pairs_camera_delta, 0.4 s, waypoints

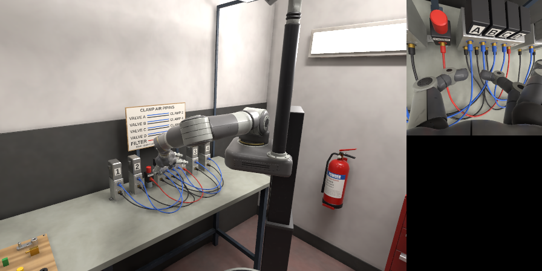R -217 206 1394, -7 61 79, 80 -44 41, 23, tips 0 -24 158, 30 125 157, 0 22 160, -30 124 157. Base. Camera 720, 2 -96 -27

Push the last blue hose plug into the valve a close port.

position x=+54 y=-35 z=-74 rotation rx=-9.8 ry=+2.2 rz=+0.8 grip=+31 thumb thumb_x=+0 thumb_y=-16 thumb_z=+5 index index_x=+0 index_y=+1 index_z=-1 middle middle_x=+0 middle_y=+16 middle_z=+6 ring ring_x=+0 ring_y=-1 ring_z=+0 | base forward=+0 left=+0 turn_left=+0.0
